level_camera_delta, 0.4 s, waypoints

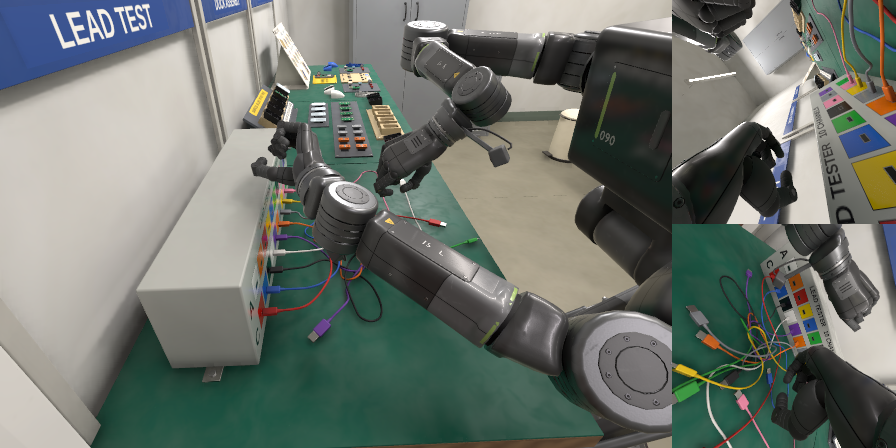R 108 337 598, -15 91 38, -93 0 -38, 6, tips 18 32 106, 18 62 108, 6 43 74, -10 40 66, -22 39 60. L -126 225 540, -91 -2 42, -41 22 -88, 10, tips 17 -29 106, 17 -65 108, 6 -43 75, -10 -40 66, -21 -39 60. Base. Camera 431, -1 56 83, 100 2 0

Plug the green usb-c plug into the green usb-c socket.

R542512488501554500499t500500501i500500500m500500500r500500500l500500500 L500500500500500500501t500500500i500500500m500500500r500500500l500500500 B500500500
